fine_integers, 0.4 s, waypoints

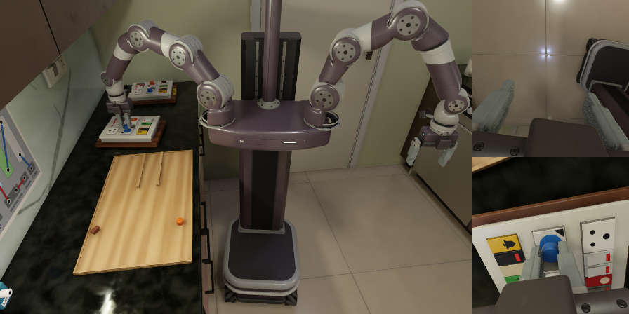R -102 -623 84, -1 1 -100, 5 -100 -1, 22. L 179 525 138, 0 0 -100, 0 -100 0, 94. Base. Camera 1007 -50 770, -79 -6 -61, -6 100 -2
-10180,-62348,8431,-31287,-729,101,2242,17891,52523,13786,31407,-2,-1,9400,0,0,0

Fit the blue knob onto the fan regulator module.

-10232,-62396,7455,-31304,-730,107,0,17891,52510,13795,31406,-1,-1,9400,-20,-3,0
